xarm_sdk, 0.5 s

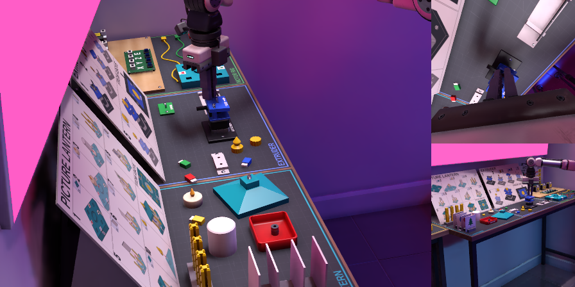R 747 26 88, 1 0 -100, -55 -84 -1, 7. Camera 614 1486 763, 8 -87 -48, -100 -5 -7
arm.set_servo_cartesian([747.3, 25.7, 88.0, -179.5, -0.4, -33.1])
arm.set_gripper_position(52)

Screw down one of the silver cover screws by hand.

arm.set_servo_cartesian([745.4, 25.0, 87.9, -179.6, -0.1, -96.1])
arm.set_gripper_position(0)
